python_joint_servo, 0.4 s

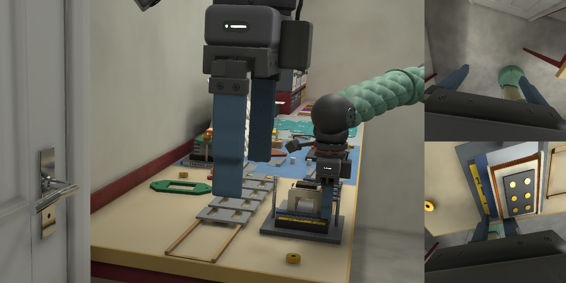R joints 121 60 -113 130 -75 84 66, 571 -256 59, -2 -1 -100, 0 -100 1, 28. L joints -7 125 23 108 128 -91 28, 605 470 321, 0 0 -100, 0 -100 0, 110. Torso joints 479. Base. Camera 518 893 422, 26 -95 -19, -96 -27 4
right.servo_j([2.105, 1.052, -1.975, 2.271, -1.317, 1.471, 1.154])
right.gripper.move(0.028)
left.servo_j([-0.118, 2.185, 0.408, 1.881, 2.226, -1.595, 0.486])
left.gripper.move(0.110)
torso.move(0.479)
base.move(0.000, 0.000, 0.000)

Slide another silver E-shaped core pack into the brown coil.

right.servo_j([2.108, 1.054, -1.971, 2.269, -1.310, 1.473, 1.152])
right.gripper.move(0.025)
